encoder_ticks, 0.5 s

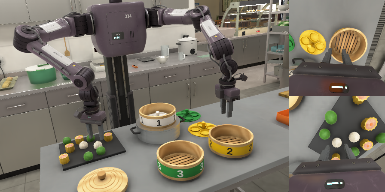R joints 84 54 -124 106 -52 -14 4, 384 -262 73, 0 0 -100, -71 -71 0, 47. L joints 89 25 -123 51 -62 20 26, 617 277 144, 0 0 -100, 100 -10 0, 33. Torso joints 879. Base. Camera 1375 -389 584, -88 34 -33, 38 92 -8
3003,2665,636,3256,1451,1892,2088,47,3062,2327,646,2627,1345,2273,2347,33,879,0,0,2048

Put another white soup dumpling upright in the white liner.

2981,2650,635,3233,1471,1888,2080,47,3062,2327,646,2627,1345,2273,2346,33,879,0,0,2048
